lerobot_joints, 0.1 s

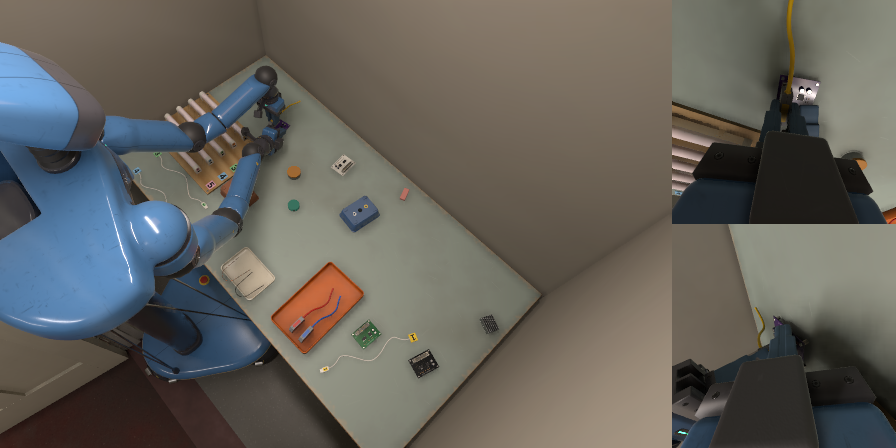R joints -41 30 52 -31 -26 127, 644 207 19, 78 37 -50, -46 -20 -87, 0. L joints 3 37 65 -1 -102 12, 643 250 52, 1 2 -100, 26 -97 -2, 13. Torso joints 646. Base. Camera 101 -717 1416, 29 32 -90, 76 -66 1
{"right_j1.pos": -40.9, "right_j2.pos": 29.6, "right_j3.pos": 51.9, "right_j4.pos": -31.3, "right_j5.pos": -26.0, "right_j6.pos": 127.5, "right_grip.pos": 0, "left_j1.pos": 3.0, "left_j2.pos": 37.0, "left_j3.pos": 65.0, "left_j4.pos": -1.3, "left_j5.pos": -101.8, "left_j6.pos": 11.6, "left_grip.pos": 14, "t1.pos": 646.0, "forward.pos": 0.0, "left.pos": 0.0, "turn_left.pos": 0.0}

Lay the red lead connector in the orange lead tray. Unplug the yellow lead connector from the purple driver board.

{"right_j1.pos": -40.6, "right_j2.pos": 31.2, "right_j3.pos": 46.5, "right_j4.pos": -30.8, "right_j5.pos": -26.1, "right_j6.pos": 127.3, "right_grip.pos": 0, "left_j1.pos": 3.2, "left_j2.pos": 37.8, "left_j3.pos": 63.5, "left_j4.pos": -1.0, "left_j5.pos": -101.3, "left_j6.pos": 11.6, "left_grip.pos": 26, "t1.pos": 644.7, "forward.pos": 0.0, "left.pos": -0.1, "turn_left.pos": 0.0}
